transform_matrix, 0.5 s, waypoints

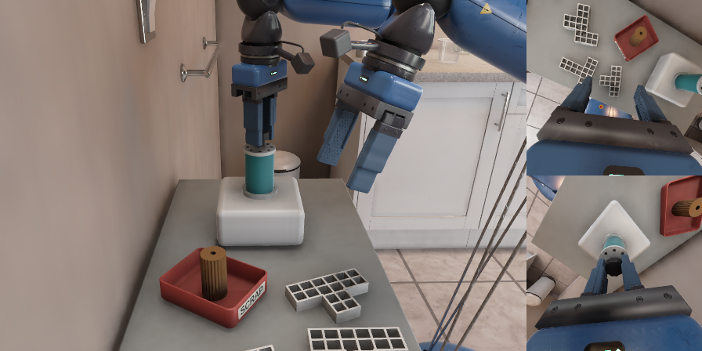R 541 127 184, 0 0 -100, 30 95 0, 28. L 385 299 213, 31 19 -93, 53 -85 0, 76. Base. Camera 354 809 428, 23 -88 -41, -97 -26 1
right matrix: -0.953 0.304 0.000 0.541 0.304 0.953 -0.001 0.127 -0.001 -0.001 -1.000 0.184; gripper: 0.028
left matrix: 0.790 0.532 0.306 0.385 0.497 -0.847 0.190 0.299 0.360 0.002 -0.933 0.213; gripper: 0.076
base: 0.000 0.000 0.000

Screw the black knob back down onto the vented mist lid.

right matrix: -0.158 0.987 -0.001 0.542 0.987 0.158 0.000 0.126 0.000 -0.001 -1.000 0.185; gripper: 0.000
